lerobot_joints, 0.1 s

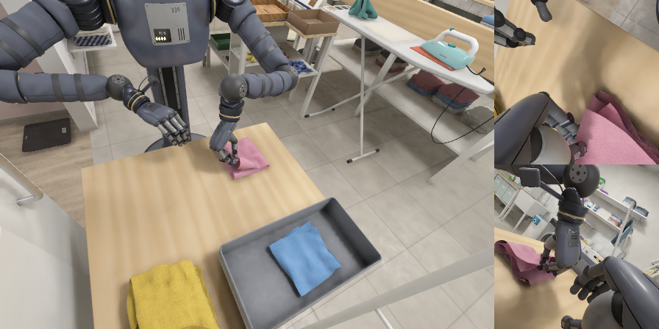R joints 63 59 -102 142 -20 -53 87, 415 -70 876, 47 32 -82, 68 47 57, 30, tips 15 24 124, 21 69 125, 4 69 125, -12 70 122, -28 72 109. L joints 54 26 -62 108 48 -88 -33, 510 65 833, 39 39 -84, -4 91 41, 0, tips 14 -38 122, 22 -49 125, 4 -50 127, -12 -47 122, -28 -50 109. Torso joints 628. Base. Camera 926 -160 1389, -52 36 -77, 44 89 12
{"right_j1.pos": 63.0, "right_j2.pos": 58.5, "right_j3.pos": -101.9, "right_j4.pos": 142.3, "right_j5.pos": -20.2, "right_j6.pos": -53.0, "right_j7.pos": 87.3, "right_grip.pos": 31, "right_thumb_x.pos": 14.9, "right_thumb_y.pos": 24.1, "right_thumb_z.pos": 124.3, "right_index_x.pos": 20.8, "right_index_y.pos": 69.2, "right_index_z.pos": 125.0, "right_middle_x.pos": 3.9, "right_middle_y.pos": 69.2, "right_middle_z.pos": 125.2, "right_ring_x.pos": -12.3, "right_ring_y.pos": 69.9, "right_ring_z.pos": 121.8, "right_little_x.pos": -27.5, "right_little_y.pos": 72.2, "right_little_z.pos": 108.9, "left_j1.pos": 53.9, "left_j2.pos": 26.2, "left_j3.pos": -61.7, "left_j4.pos": 108.1, "left_j5.pos": 48.3, "left_j6.pos": -87.6, "left_j7.pos": -32.8, "left_grip.pos": 0, "left_thumb_x.pos": 14.2, "left_thumb_y.pos": -37.9, "left_thumb_z.pos": 122.5, "left_index_x.pos": 21.7, "left_index_y.pos": -48.6, "left_index_z.pos": 125.1, "left_middle_x.pos": 3.6, "left_middle_y.pos": -50.0, "left_middle_z.pos": 127.3, "left_ring_x.pos": -12.3, "left_ring_y.pos": -46.7, "left_ring_z.pos": 122.0, "left_little_x.pos": -28.0, "left_little_y.pos": -49.6, "left_little_z.pos": 108.8, "t1.pos": 627.6, "forward.pos": 0.0, "left.pos": 0.0, "turn_left.pos": 0.0}

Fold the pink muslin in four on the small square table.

{"right_j1.pos": 63.1, "right_j2.pos": 59.2, "right_j3.pos": -101.8, "right_j4.pos": 142.4, "right_j5.pos": -20.1, "right_j6.pos": -52.5, "right_j7.pos": 87.4, "right_grip.pos": 32, "right_thumb_x.pos": 14.7, "right_thumb_y.pos": 23.6, "right_thumb_z.pos": 124.2, "right_index_x.pos": 20.8, "right_index_y.pos": 69.2, "right_index_z.pos": 125.0, "right_middle_x.pos": 3.9, "right_middle_y.pos": 69.1, "right_middle_z.pos": 125.2, "right_ring_x.pos": -12.2, "right_ring_y.pos": 70.0, "right_ring_z.pos": 121.8, "right_little_x.pos": -27.4, "right_little_y.pos": 72.3, "right_little_z.pos": 108.9, "left_j1.pos": 53.7, "left_j2.pos": 26.0, "left_j3.pos": -62.0, "left_j4.pos": 107.9, "left_j5.pos": 47.9, "left_j6.pos": -87.3, "left_j7.pos": -32.7, "left_grip.pos": 0, "left_thumb_x.pos": 20.2, "left_thumb_y.pos": -73.0, "left_thumb_z.pos": 103.1, "left_index_x.pos": 17.7, "left_index_y.pos": -25.6, "left_index_z.pos": 112.6, "left_middle_x.pos": 5.3, "left_middle_y.pos": -34.7, "left_middle_z.pos": 118.3, "left_ring_x.pos": -12.3, "left_ring_y.pos": -47.5, "left_ring_z.pos": 122.0, "left_little_x.pos": -27.9, "left_little_y.pos": -49.4, "left_little_z.pos": 108.7, "t1.pos": 627.7, "forward.pos": 0.0, "left.pos": 0.0, "turn_left.pos": 0.0}
